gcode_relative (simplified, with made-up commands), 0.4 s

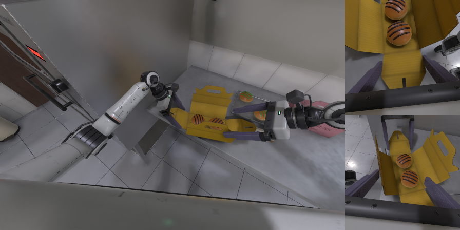R 425 -218 127, 33 62 -71, 88 -47 0, 128. L 506 -8 24, -7 -53 -85, -99 13 0, 111. Base. Camera 144 6 524, 60 5 -80, 8 -100 0

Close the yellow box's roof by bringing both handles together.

T1 G91 G1 X91.1 Y-21.7 Z-5.4 A0.1 B0.1 C-9.8 S128.0
T2 G91 G1 X0.0 Y0.0 Z0.0 A0.0 B0.0 C0.0 S108.1
